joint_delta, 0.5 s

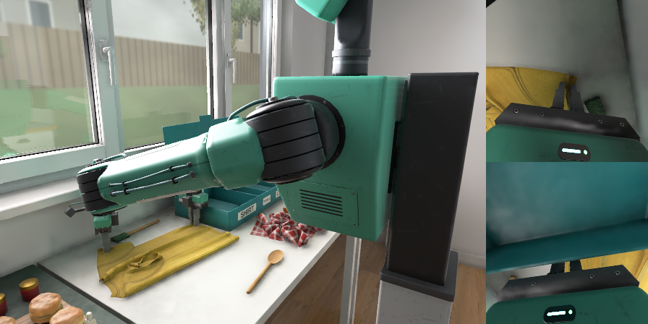R joints 78 27 -105 76 83 -68 -37, 654 -154 15, 0 0 -100, -100 0 0, 10. L joints 72 14 -90 44 81 -74 -94, 760 153 15, 0 -1 -100, 81 -58 1, 10. Torso joints 690. Base. Camera -158 708 543, 55 -80 -24, -83 -56 0

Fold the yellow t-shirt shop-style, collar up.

R498504498510495502507497 L497511499519497501508497 B500500500
